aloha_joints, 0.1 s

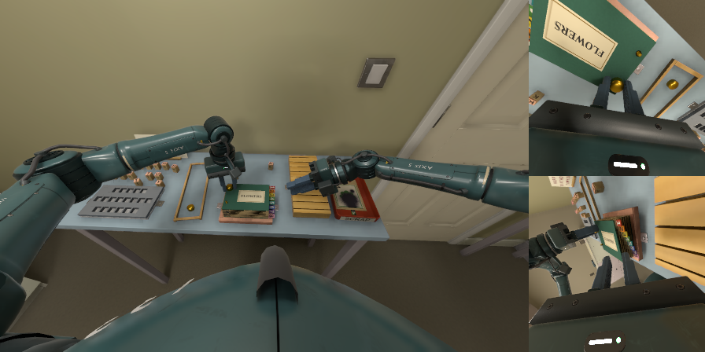R joints 78 47 -103 93 -31 40 3, 464 -66 956, -2 87 -49, -1 -49 -87, 20. L joints 73 32 -81 90 -104 90 77, 490 140 924, -1 1 -100, -34 94 1, 23. Torso joints 442. Base. Head 3 46. Camera 109 4 1371, 70 3 -72, 5 -100 0
[1.270, 0.567, -1.417, 1.576, -1.823, 1.571, 1.341, 0.21, 1.368, 0.823, -1.798, 1.623, -0.538, 0.692, 0.058, 0.18, 0.442, 0.000, 0.000, 0.000, 0.050, 0.801]

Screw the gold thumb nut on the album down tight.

[1.293, 0.566, -1.452, 1.570, -1.803, 1.554, 0.830, 0.18, 1.368, 0.822, -1.798, 1.621, -0.538, 0.693, 0.057, 0.18, 0.442, 0.000, 0.000, 0.000, 0.048, 0.800]
